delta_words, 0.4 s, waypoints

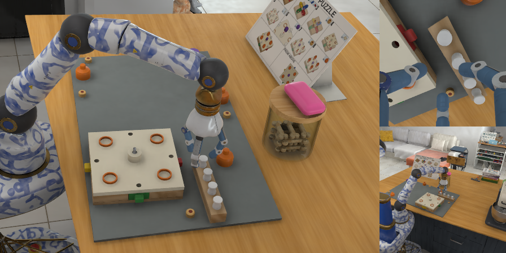R 118 1033 1126, -2 100 0, 68 1 -73, 48, tips 0 -32 146, 28 16 146, -28 16 147. Base. Camera 1152, 6 64 77, 100 -9 0

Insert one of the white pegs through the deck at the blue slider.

R right 27 down 27 near 6 cw 1 open 1t500500500i501500500m500501500 B500500500
